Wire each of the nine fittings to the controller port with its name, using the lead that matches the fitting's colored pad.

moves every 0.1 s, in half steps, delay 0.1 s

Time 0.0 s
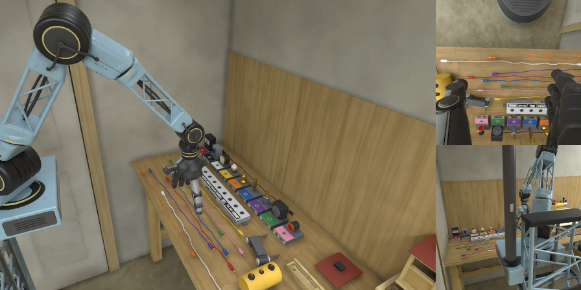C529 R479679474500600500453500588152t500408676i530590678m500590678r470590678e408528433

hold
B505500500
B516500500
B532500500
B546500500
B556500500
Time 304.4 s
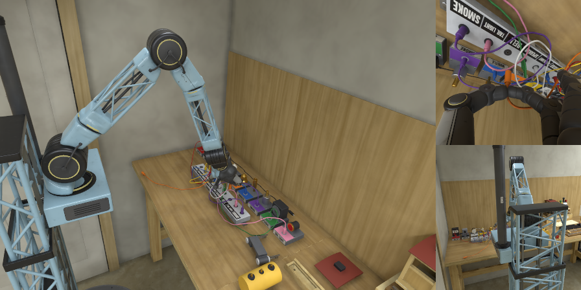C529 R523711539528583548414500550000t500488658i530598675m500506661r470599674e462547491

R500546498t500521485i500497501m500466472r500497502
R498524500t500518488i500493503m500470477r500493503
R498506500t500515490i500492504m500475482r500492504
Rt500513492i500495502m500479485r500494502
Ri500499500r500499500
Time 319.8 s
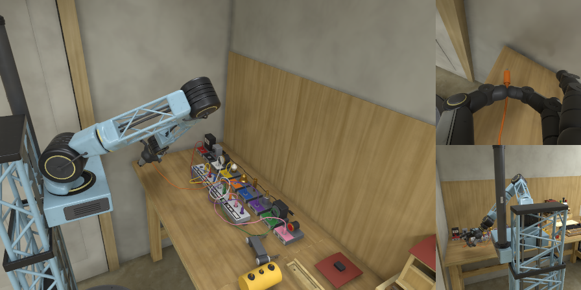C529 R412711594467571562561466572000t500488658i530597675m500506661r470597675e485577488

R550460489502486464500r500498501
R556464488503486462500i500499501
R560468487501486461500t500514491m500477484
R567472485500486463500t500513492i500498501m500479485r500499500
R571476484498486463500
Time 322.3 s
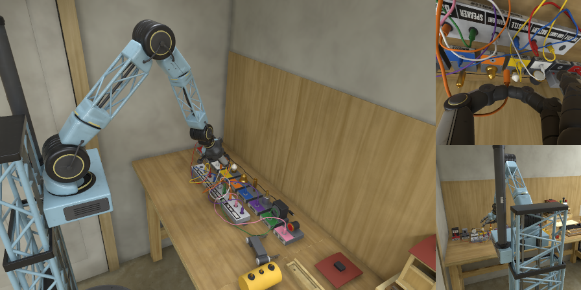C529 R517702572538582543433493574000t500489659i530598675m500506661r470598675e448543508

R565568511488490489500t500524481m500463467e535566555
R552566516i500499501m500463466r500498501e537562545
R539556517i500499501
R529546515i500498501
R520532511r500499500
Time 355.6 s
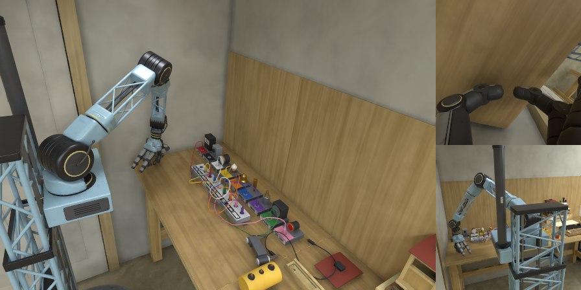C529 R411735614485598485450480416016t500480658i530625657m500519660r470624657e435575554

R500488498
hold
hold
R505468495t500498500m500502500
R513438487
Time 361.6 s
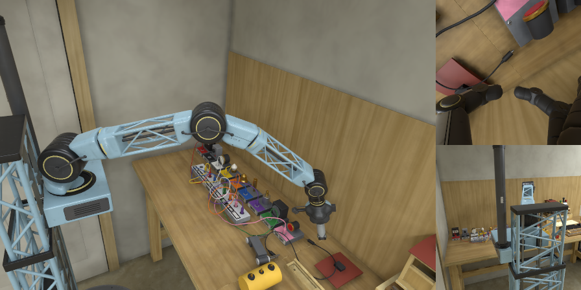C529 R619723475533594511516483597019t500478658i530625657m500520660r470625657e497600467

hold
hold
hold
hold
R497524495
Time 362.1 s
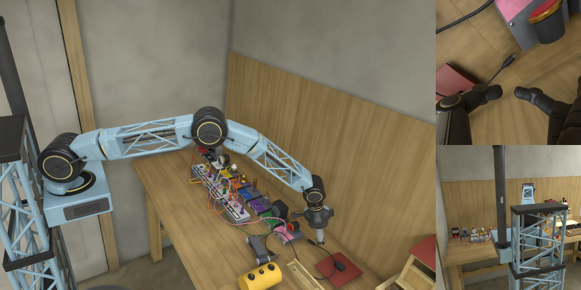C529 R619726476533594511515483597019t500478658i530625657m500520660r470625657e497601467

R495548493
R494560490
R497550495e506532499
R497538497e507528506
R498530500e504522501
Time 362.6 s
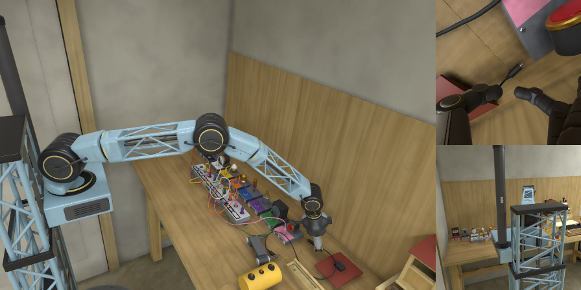C529 R618737474533594511515483597019t500478658i530625657m500520660r470625657e498609466

R500516498e504512501
Re500504498
hold
hold
R500500500
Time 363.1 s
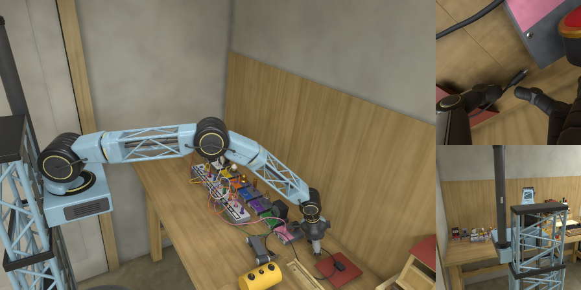C529 R618740474533594511515483597019t500478658i530625657m500520660r470625657e499610466

R500502500
R500504500
R500504498
hold
hold
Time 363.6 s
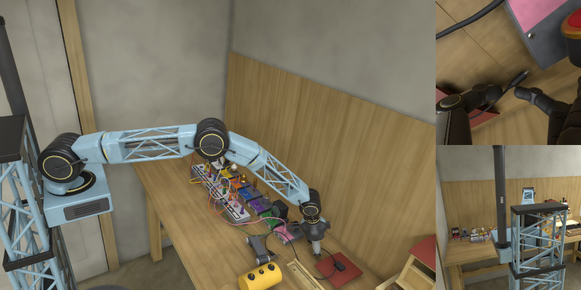C529 R618741474533594511515483597019t500478658i530625657m500520660r470625657e499611466

hold
Rt500504500m500497500
Rt500506500m500495500
hold
Rt500504500m500495500
Rt500503500m500495500
Rt500503500m500495500
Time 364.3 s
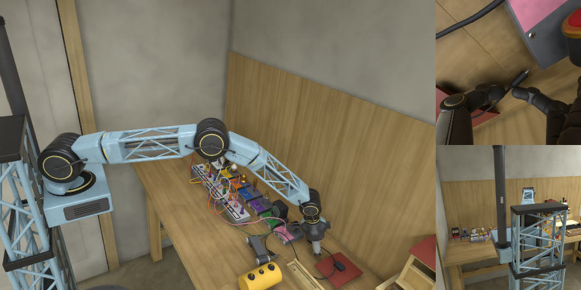C529 R618741474533594511515483597008t500483658i530625657m500515660r470625657e499611466

Rt500504499m500495500
Rt500505499m500501500
R500500500t500505499
Rt500505500
Rt500504500
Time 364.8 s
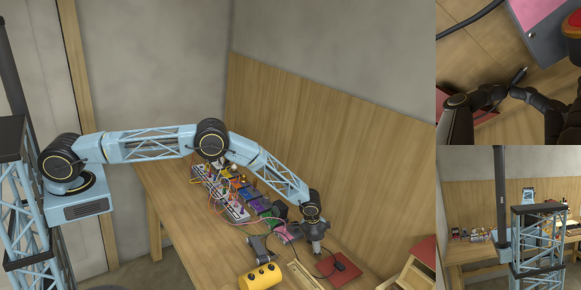C529 R618741474533594511515483597002t500488658i530625657m500513660r470625657e499611466

Rt500504500
Rt500505499
Rt500500499m500499500
Rt500502497i500497503m500494497r500498502
Ri500496504r500495504
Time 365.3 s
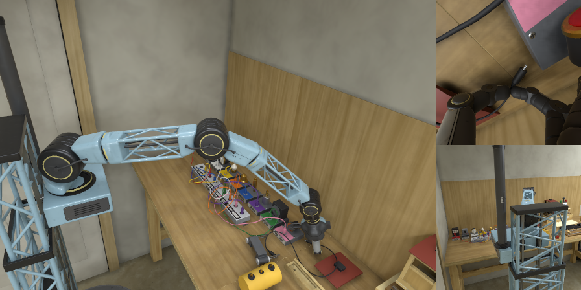C529 R618741474533594511515483597000t500491658i530625657m500514660r470625657e499611466

Ri500494505r500494505
Ri500494505m500495498r500494505
R500496500t500503498i500495504r500495504
R500490500t500504498i500495504m500494497r500495504
R498482500i500495503m500493497r500495504
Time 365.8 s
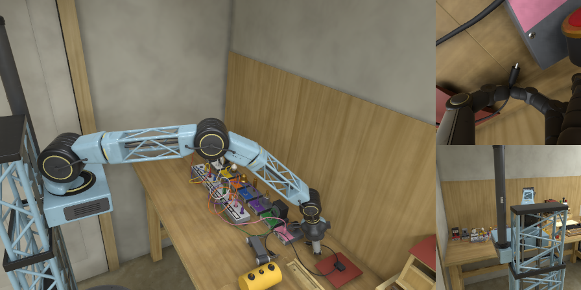C529 R618740474533594511515483597000t500491658i530617663m500512659r470617663e499610466

R496480499t500505497i500496503r500496503
R496474499i500497502m500492496r500496502
R498464498i500497502m500491495
R497448497t500506496r500498501
R493434496i500498501m500490494r500499501
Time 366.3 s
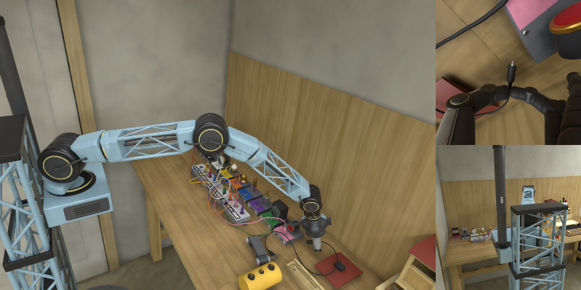C529 R618733473533594511515483597000t500491658i530611667m500512660r470610667e497603466

R494440499t500507496i500498501m500489494
R498466500r500498501
Rt500508495i500499501m500488493
Rm500487493r500499501
Rt500509494i500499501m500486492
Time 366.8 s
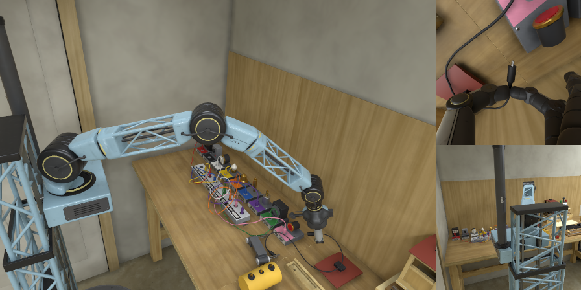C529 R617724473533594511515483597000t500492658i530609669m500512659r470608669e496597466

R498498500r500499501
Rm500485491
Rt500510494m500484491
Rt500510493i500499501m500483490
R500480500t500511493
R498446500m500482489r500499501
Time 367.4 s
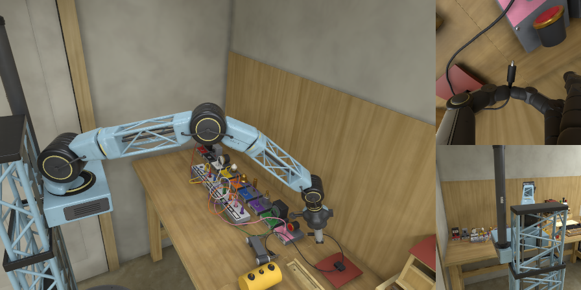C529 R617724473533594511515483597000t500492658i530608670m500512660r470608670e496597465

R494412501t500512492m500481488
R485394501500498500500i500500499
R479392501i500501499m500480487e467418511
R471392500498496502500t500513491i500499500m500479487e462416512
R463392502497496503500m500479486r500500499
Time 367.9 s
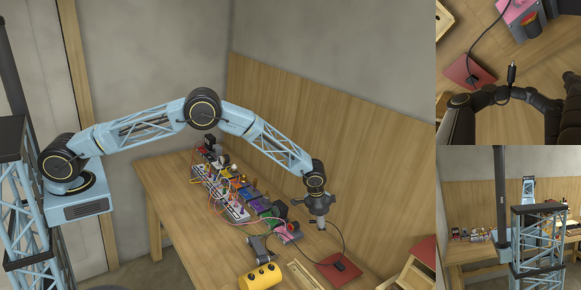C529 R614701473533593512514483597000t500492658i530607670m500512660r470607670e488577467

R458394503495494503500t500514491m500478486
R454396502t500514490m500477485r500499500
R452398503495494503500t500515490
R451396501495494503500i500499501m500476484r500499501
R451398501495494503500t500515489m500475483r500498501
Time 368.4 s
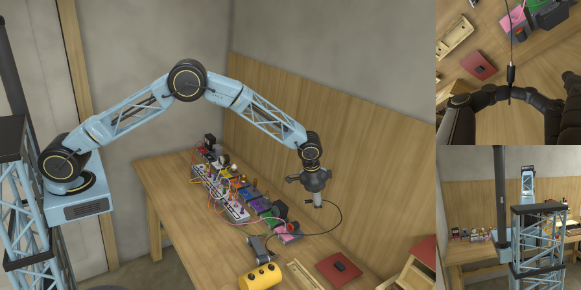C529 R602675473532594510510486599000t500492658i530606670m500512660r470606670e475556468

R452398501495494503500t500516489i500498501
R451398501495494503500t500516488m500474482r500498501
R451398501495494503500t500517488i500498501m500473481r500499501e441440509
R451398501495494503500r500499501e441446509
R452398503495492503500t500517487i500498501m500472480r500498501e441450505
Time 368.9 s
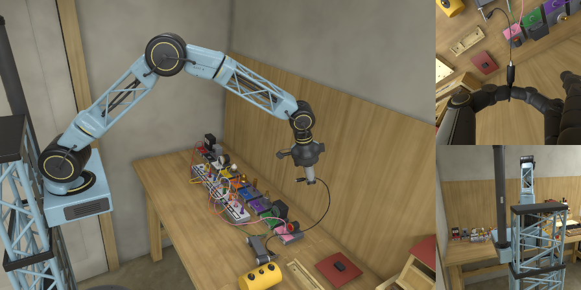C529 R590649473531595508505490599000t500493658i530603672m500512660r470604672e459539469

R454396502495492503500t500518487e442452501
R455396500495494503500i500498501m500471479r500498501
R457396500495494503500t500518486m500470478
R459396501495494503500t500519486i500498501r500498501
R463394500495494503500t500519485m500469477
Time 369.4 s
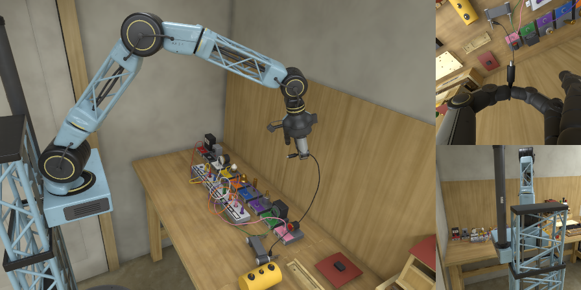C529 R578623474529595506499494600000t500493658i530601673m500512660r470601673e444528468

R466392498495494503500t500520485i500498501m500468476r500498501
R467392499495494503500
R470390497495494503500t500520484i500498501m500467475r500498501
R472390498497494503500t500521483m500467474
R474390498497496503500i500498501m500466473r500498501
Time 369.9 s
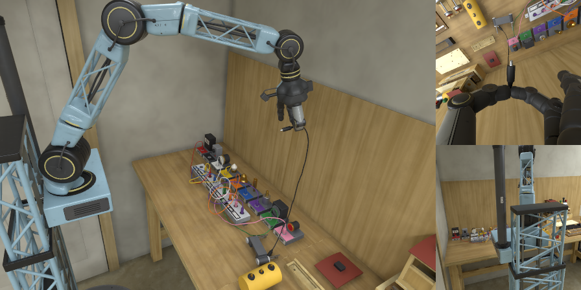C529 R570595473527596504493498600000t500493658i530599674m500512660r470599674e434522467

R474390498498496502500t500522483i500498501r500498501
R474390498498496502500t500522482i500498501m500465472
R470392497498496502500i500498501m500465471r500498501
R466394494t500523481i500498501m500464470r500498501
R458396495i500498501
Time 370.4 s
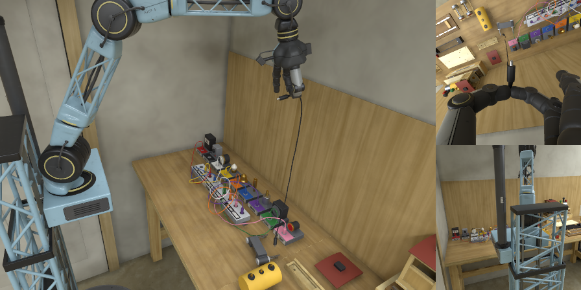C529 R562568473526596503490500599000t500493658i530597675m500512660r470597675e429519466

R442412493r500498501
R422438490
R410468488502508502500
R411488486507520506500
R421504488512532511500
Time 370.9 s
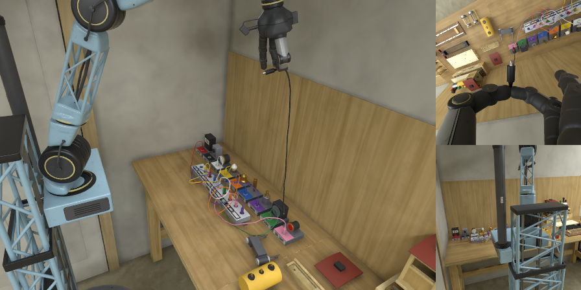C529 R545551471526597503493499600000t500493658i530596676m500512660r470595676e413513464

R435510489512536511500
R443508491510538509500i500499500
R446504492510538509500
R448504492508538508500
R453506491506536508500
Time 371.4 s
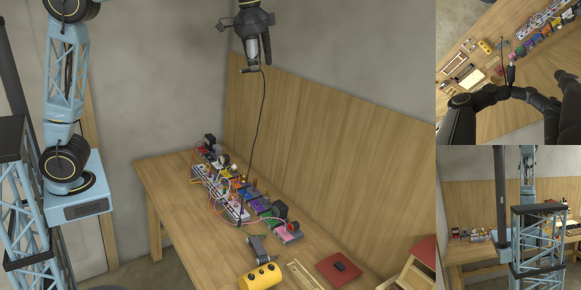C529 R528553468520598505526489596000t500493658i530594676m500512660r470595676e400510462

R453504491506538508500
R452502493506538508500
R453504491504538509500
R453506491502538509500
R452506493502538509500
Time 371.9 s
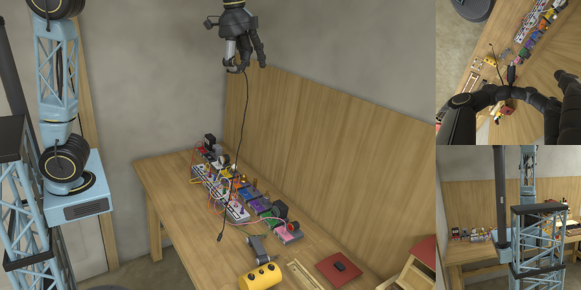C529 R516554466516599504557488581000t500493658i530594676m500512660r470595676e391508461

R450508493502538509500
R450514493502536511500
R453524491499536512500
R457540492498532516500
R466558494500526518500
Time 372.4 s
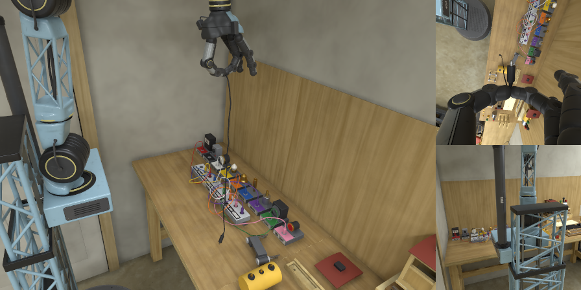C529 R504558464508600501581493558000t500493658i530594676m500512660r470595676e384507459

R480568497501516515500
R492570498500508508500
R496552499
R498526500
hold
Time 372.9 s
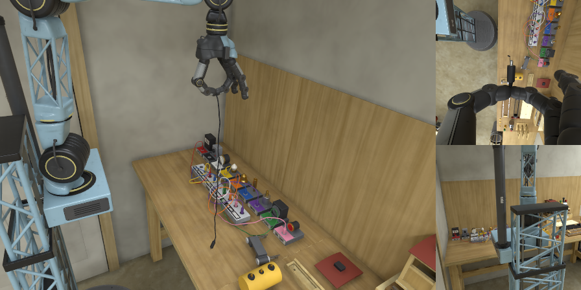C529 R500573463500600500587500550000t500493658i530594676m500512660r470595676e384507460

hold
hold
hold
hold
hold
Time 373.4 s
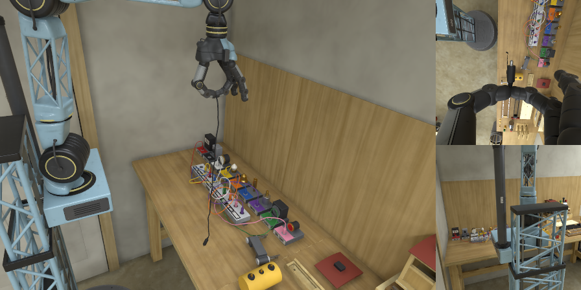C529 R500574463500600500587500550000t500493658i530594676m500512660r470595676e384507460

hold
hold
hold
R493524513
R486552526
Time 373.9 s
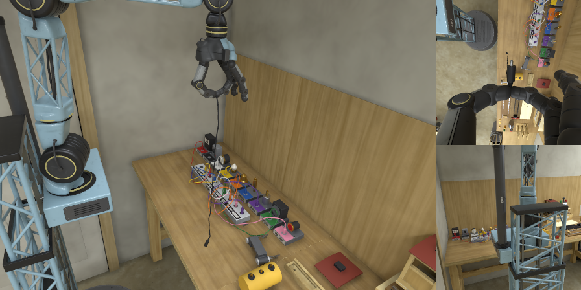C529 R500574463500600500587500550000t500493658i530594676m500512660r470595676e384507459

R479576538
R473586545
R468590552500500498500
R464588559
R461582565501500496500
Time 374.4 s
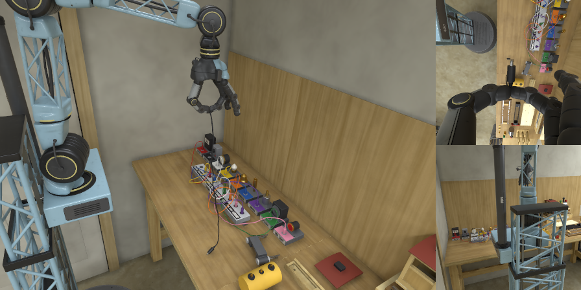C529 R493594474500600500587500550000t500493658i530594676m500512660r470595676e379507459

R460580569
R459578571503500497500
R459576571
R459576571503500497500
R457578570
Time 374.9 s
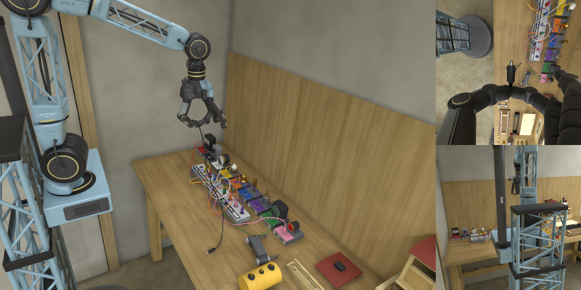C529 R483614492503600501587498550000t500493658i530594676m500512660r470595676e377507460

R457578570501500496500
R459578571503500497500
R459578573503500495500
R457578570
R457576570503500495500
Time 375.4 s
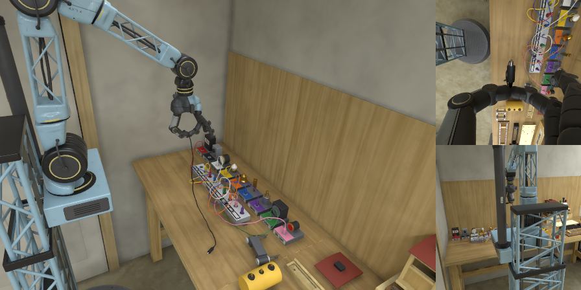C529 R473635510506600501587494549000t500493658i530594676m500512660r470595676e381507463

R459578571
R459578571503498497500
R459578571503498497500
R459578571503500495500
R457576570503500495500
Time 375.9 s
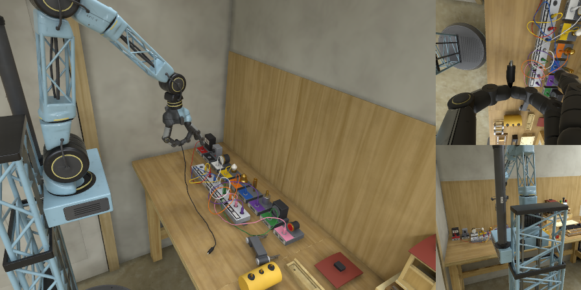C529 R462655528509600502586491550000t500493658i530594676m500512660r470595676e392509471

R457576570503500495500
R459578573
R459578571503500497500
R459578571503500497500
R460574569503500497500
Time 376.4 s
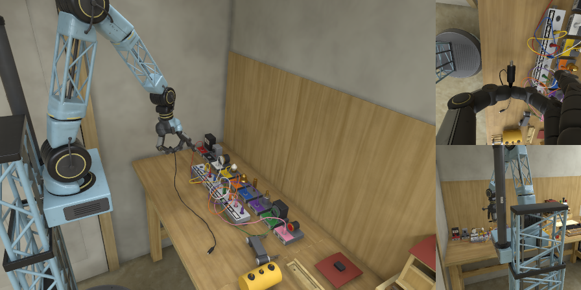C529 R452675546513599503586487549000t500493658i530594676m500512660r470595676e404514489

R460572567503500497500
R463570563503500495500
R463570563
R461570565501500496500
R462574567501500496500
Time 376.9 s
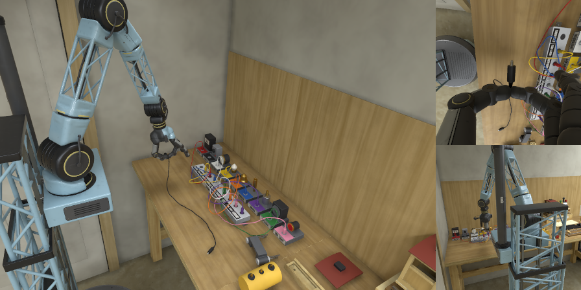C529 R442693563516599505586484549000t500493658i530594676m500512660r470595676e406524514

R460576567
R460576569503500497500
R459576571503500497500
R457576570503500497500
R457576570503500497500
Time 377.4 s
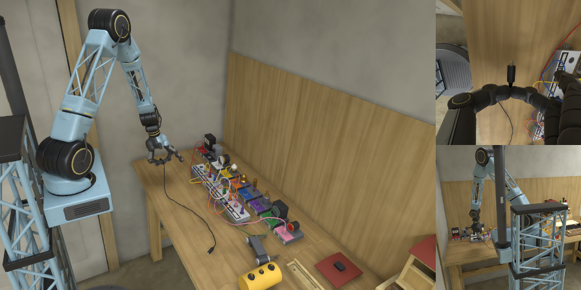C529 R432713581519598505585481549000t500493658i530594676m500512660r470595676e398539540

R460576569
R463574565
R466568558500500498500
R472560549
R477552540
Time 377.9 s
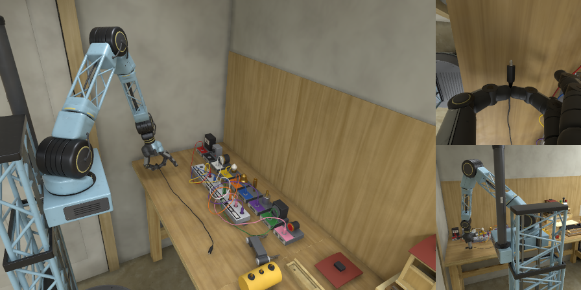C529 R423731597520598505585480549000t500493658i530594676m500512660r470595676e388557559

R483546529
R490538516
R494524509
R497510503
hold
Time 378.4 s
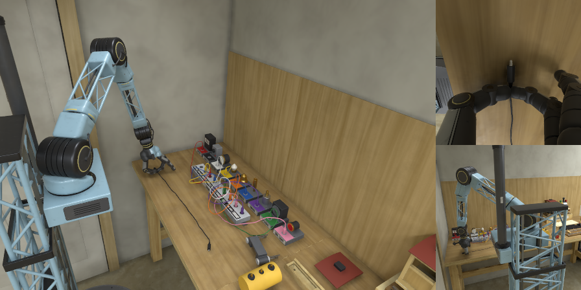C529 R419741602521598505585480549000t500493658i530594676m500512660r470595676e385564565

hold
hold
hold
Rt500520484i500503499m500467474r500503499
Rt500507492i500515493m500481487r500514493
Rt500492498i500518490m500499497r500524486
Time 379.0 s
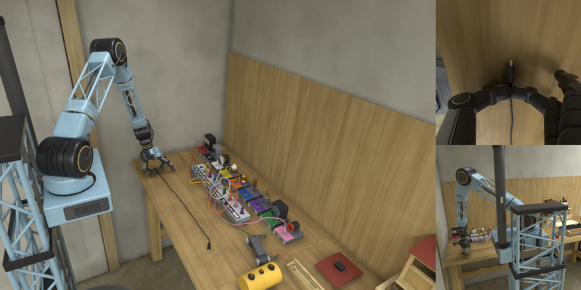C529 R419741603521598505585479549000t500493658i530596675m500512660r470597675e385564564

Rt500487500i500521487m500507500r500521486
Rt500487500i500516489m500509501r500517487
Ri500512490
Rt500496501m500503501r500508493
Ri500505496r500503497
